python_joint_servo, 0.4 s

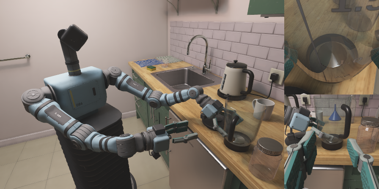R joints 59 -19 51 61 -59 -62, 609 149 150, 40 92 -7, 92 -40 0, 50. L joints 55 24 62 31 -60 -15, 689 382 68, 86 -3 -51, -4 -100 0, 119. Torso joints 269. Camera 877 -283 545, -69 58 -43, 67 74 -7
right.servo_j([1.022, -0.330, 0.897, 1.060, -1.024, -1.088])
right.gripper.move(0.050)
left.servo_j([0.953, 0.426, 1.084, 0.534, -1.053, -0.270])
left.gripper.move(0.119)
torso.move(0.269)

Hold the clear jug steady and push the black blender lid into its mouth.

right.servo_j([1.019, -0.330, 0.904, 1.056, -1.025, -1.084])
left.servo_j([0.900, 0.494, 1.164, 0.848, -1.182, -0.505])
left.gripper.move(0.109)
